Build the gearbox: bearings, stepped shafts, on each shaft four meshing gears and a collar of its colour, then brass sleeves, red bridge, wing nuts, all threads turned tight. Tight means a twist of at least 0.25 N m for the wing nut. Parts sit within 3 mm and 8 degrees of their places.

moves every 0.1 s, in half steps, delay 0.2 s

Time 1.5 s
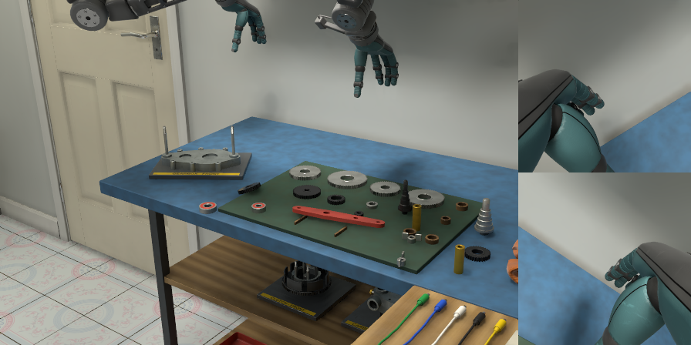C522 R559611641499600500562500579096t515488623i521606624m504606625r487607622e536494564 L489599723500600501438501422096t515512623i521394624m504394625r487393622e385570723

hold
B500496494
B500487480
B500475461
B500465445
B502458436
B504457435
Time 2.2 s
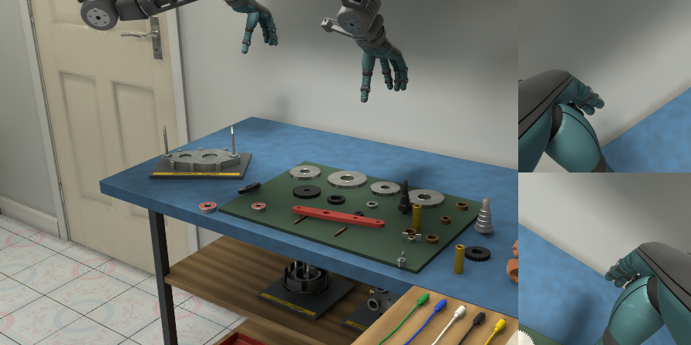C522 R564611627499600500567500574096t515488623i521606624m504606625r487607622e535494555 L499599714500600501432501426096t515512623i521394624m504394625r487393622e393570721

B505462441
B505472454
B504484473
hold
hold
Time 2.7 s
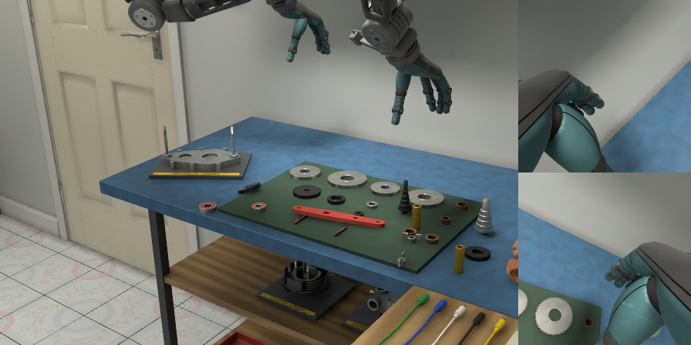C522 R575611586499600500580500559096t515488623i521606624m504606625r487607622e531494520 L529599684500600501419501441096t515512623i521394624m504394625r487393622e427570712

hold
hold
hold
hold
hold
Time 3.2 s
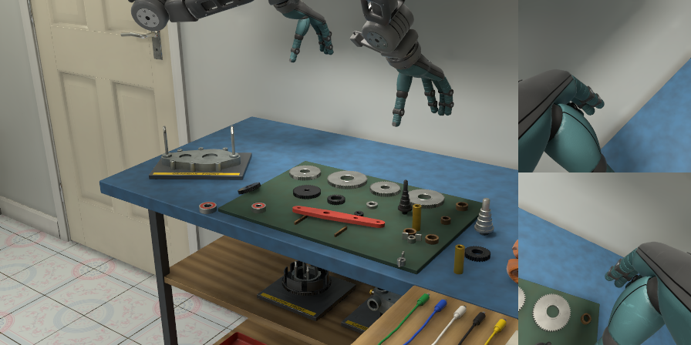C522 R575611586499600500581500559096t515488623i521606624m504606625r487607622e531494517 L529599684500600501419501442096t515512623i521394624m504394625r487393622e429570711

hold
Ri501500500r500492501
Ri502500500m501500500r500462496
Rm502500500r502437471
Ri502500500m502500500r502446450
Rr503472453
Rr501495472
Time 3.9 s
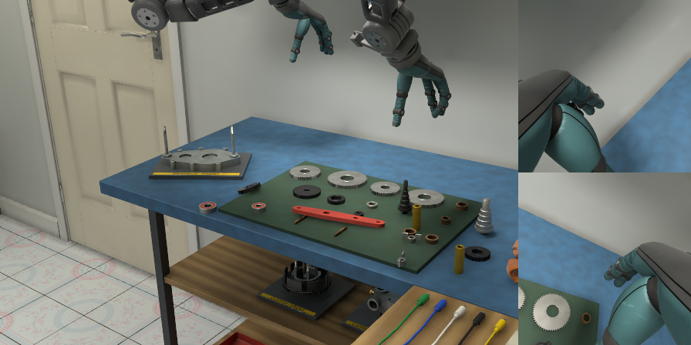C522 R575611586499600500581500559096t515488623i523605624m505606625r488553607e531494517 L529599684500600501419501442096t515512623i521394624m504394625r487393622e429570711

Rr500500491
Rr500501496
R486506502500496500500t500511501i500485501m500488500 L484502512
R460518508500490500500t500512501 L455506535500498500500
R425532515500482500500t500513501i500487500m500488500 L420514560500496500500
